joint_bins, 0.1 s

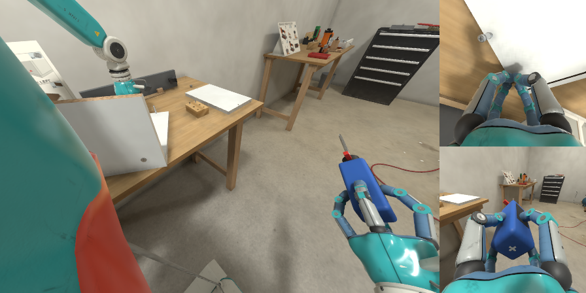R joints 27 28 -83 100 -72 -58 -116, 407 -26 92, 89 46 3, 35 -62 -70, 34, tips 0 -23 122, 24 0 122, 0 25 122, -24 0 122. L joints 43 94 -97 80 -65 38 -118, 272 670 31, 0 1 -100, -19 -98 -1, 0, tips 0 6 121, 4 0 120, 0 -8 122, -10 0 123. Torso joints 522. Base. Head 45 42. Camera 135 58 323, 52 53 -67, 71 -71 0

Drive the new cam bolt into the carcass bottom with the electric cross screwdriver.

128 128 128 128 128 128 128 40 128 128 128 128 128 128 128 128 128 128 128 128 129 130 128 131 126 129 130 0 128 128 128 128 128 128 128 128 128 128 128 128 128 128 128 128 128 128
